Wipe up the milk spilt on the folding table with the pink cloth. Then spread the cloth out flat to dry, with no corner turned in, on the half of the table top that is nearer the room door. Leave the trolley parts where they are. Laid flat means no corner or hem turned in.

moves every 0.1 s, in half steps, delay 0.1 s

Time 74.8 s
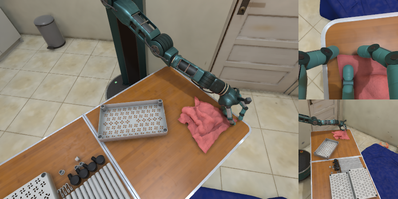C554 R595665345536577448407534486037t500474652i522513652m476514653e509617416

R456466529504486502500m502499499
R437478540506480506500m505497498
R426482551509476509500
R418486556511472511500
R420488556509474509500
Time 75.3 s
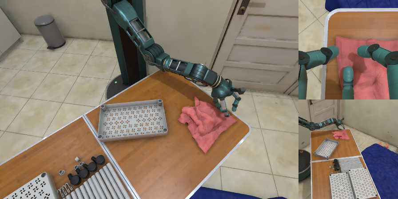C554 R581658355540581458409531473036t500474652i522513652m477513653e496634420

R430488547507478509500
R449492534508482507500
R468496522506488504500
R485500509504494502500
hold
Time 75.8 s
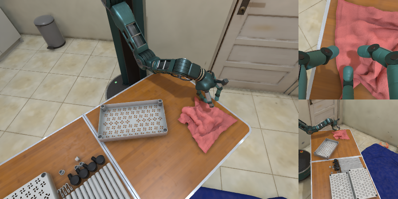C554 R568656364541586469413528460036t500474652i522513652m477513653e490639421

hold
R500500502500510500500
R500502504500522500500
R500504504500532500500
R500504504500536500500
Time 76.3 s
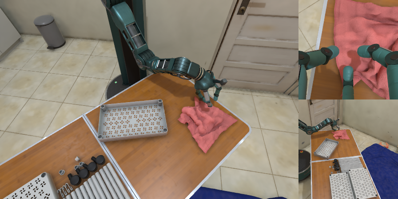C554 R567656365538586465409528469036t500474652i522513652m477513653e490641424

R500506504500538500500
R500506504500540500500
R500506504500538500500
R500508504500534500500
R498520502500522500500
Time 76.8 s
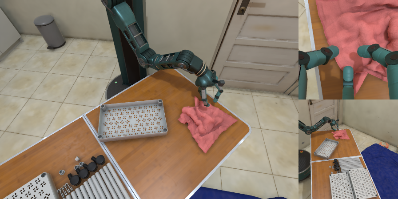C554 R567658365524586455404528502036t500474652i522513652m477513653e492643431

R498534502
R498542502
R500542500
R500534500
R500526500
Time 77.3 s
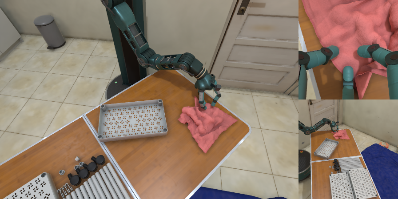C554 R567666365521586454404528508035t500474652i522513652m478513652e491646434

R500518502500500502500
R500512502
R503510508m493504503
R509510517500496500500m492505504
R514508529500494500500m490506504
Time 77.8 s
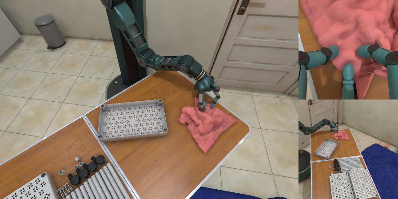C554 R567668367521586453404528508030t500474652i522513652m484509650e491646435

R517508537502492500500m488507505
R521506544502490500500m487507505
R519500541502490502500m486508505
R512478527m486508505
R499454508m486508505
